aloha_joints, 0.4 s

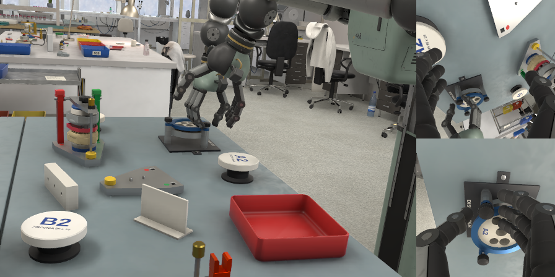R joints 100 6 -109 80 -73 12 146, 559 3 943, 1 0 -100, 95 31 1, 33, tips 0 -26 145, 23 24 146, 0 25 147, -23 24 146. L joints 89 55 -81 107 -75 -6 -41, 598 230 1034, 35 -22 -91, 93 1 36, 109, tips 0 64 145, 23 -63 146, 0 -63 146, -23 -63 146. Torso joints 760. Base. Camera 737 1217 1241, -15 -95 -27, -99 13 8
[1.556, 0.961, -1.406, 1.868, -1.309, -0.112, -0.719, 0.87, 0.000, 0.064, 0.145, 0.023, -0.063, 0.146, 0.000, -0.063, 0.146, -0.023, -0.063, 0.146, 1.739, 0.101, -1.903, 1.390, -1.281, 0.206, 2.547, 0.26, 0.000, -0.026, 0.145, 0.023, 0.024, 0.146, 0.000, 0.025, 0.147, -0.023, 0.024, 0.146, 0.760, 0.000, 0.000, 0.000]

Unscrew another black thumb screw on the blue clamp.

[1.555, 0.961, -1.407, 1.868, -1.308, -0.113, -0.719, 0.86, 0.000, 0.065, 0.145, 0.023, -0.063, 0.146, 0.000, -0.063, 0.146, -0.023, -0.063, 0.146, 1.748, 0.099, -1.923, 1.401, -1.256, 0.211, 2.761, 0.26, 0.000, -0.026, 0.145, 0.023, 0.024, 0.147, 0.000, 0.025, 0.147, -0.023, 0.024, 0.147, 0.761, 0.000, 0.000, 0.000]
